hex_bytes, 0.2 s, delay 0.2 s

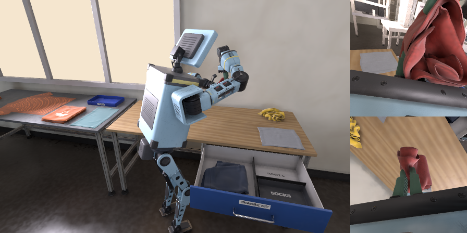R 370 418 1462, 21 98 7, -67 19 -71, 7. L 382 506 1474, 71 5 -70, -70 -1 -71, 6. Base. Camera 1031, -1 44 90, 100 3 0

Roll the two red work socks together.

800800800800800800EF0800800800800800800F2F800800800
